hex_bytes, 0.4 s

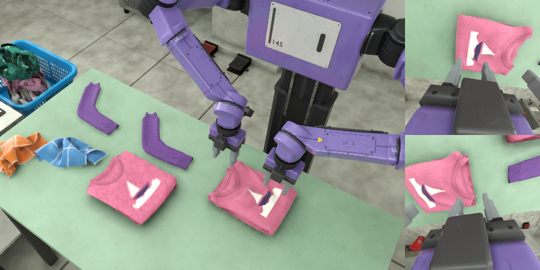R 64 910 689, -3 100 -4, -83 0 56, 48. L 208 911 588, -5 100 2, -83 -5 56, 48. Base. Camera 1835, 0 76 65, 100 0 0

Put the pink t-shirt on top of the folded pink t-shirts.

61446484E7EF8A58047E7A2969A8787547457FA7DF800800800
